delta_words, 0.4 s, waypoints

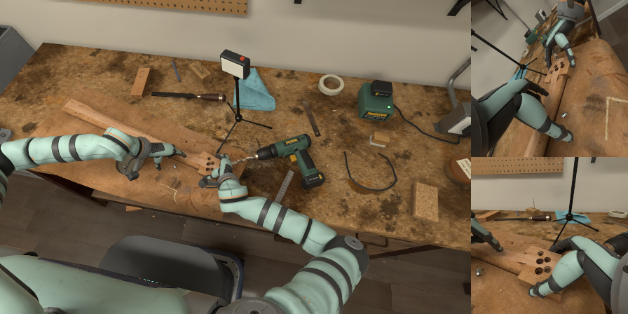R -106 724 332, -64 71 30, 42 0 91, 67, tips 12 -2 104, 17 79 106, 3 78 106. L -236 700 343, 1 100 0, -88 0 -47, 54, tips 14 6 104, 13 -86 104, 5 -36 63. Base. Camera 750, -3 89 45, 100 4 0

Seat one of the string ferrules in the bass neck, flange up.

R near 1 tipaway 0 close 15t499525499i500481500m501490500 L down 2 open 1t498501499i500506500m500500500 B500501500
